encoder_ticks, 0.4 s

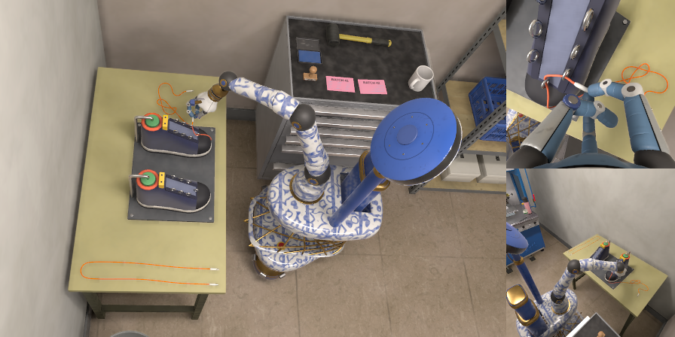R joints 24 21 -8 87 32 56 42, 592 -190 127, 48 18 -86, 9 -98 -15, 12, tips 0 28 101, 7 0 134, -7 0 134. Torso joints 346. Base. Camera 627 930 1962, -14 -44 -89, -99 -2 17
2316,2289,1957,3036,2413,2683,2528,12,0,28,101,7,0,134,-7,0,134,346,0,0,2048

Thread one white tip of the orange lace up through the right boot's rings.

2260,2378,1834,2888,2308,2855,2978,0,0,28,101,-3,-1,127,3,-1,128,346,0,0,2048
